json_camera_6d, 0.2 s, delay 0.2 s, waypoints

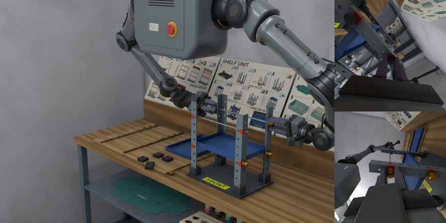R 384 45 1615, -66 -21 72, 23 86 46, 24. L 200 -14 1819, 65 21 -73, 48 -86 18, 19. Base. Camera 754, -1 -96 -28
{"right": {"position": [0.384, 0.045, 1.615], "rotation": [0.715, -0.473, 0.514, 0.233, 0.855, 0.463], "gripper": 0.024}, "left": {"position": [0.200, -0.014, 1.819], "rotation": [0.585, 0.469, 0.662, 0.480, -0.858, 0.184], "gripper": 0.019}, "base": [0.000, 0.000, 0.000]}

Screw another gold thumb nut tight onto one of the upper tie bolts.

{"right": {"position": [0.382, 0.045, 1.615], "rotation": [0.738, -0.007, 0.675, -0.138, 0.977, 0.161], "gripper": 0.019}, "left": {"position": [0.199, -0.014, 1.818], "rotation": [0.744, 0.004, 0.668, 0.139, -0.979, -0.149], "gripper": 0.000}, "base": [0.000, 0.000, 0.000]}
